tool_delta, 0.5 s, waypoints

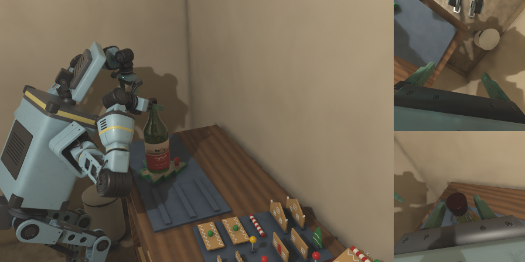R -193 523 1340, 58 42 70, 77 0 -64, 66. L -372 610 1715, 0 100 0, -65 0 76, 110. Base. Camera 855, -1 43 90, 100 3 0

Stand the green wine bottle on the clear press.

R533501380500499500509 L500500500 B500500500
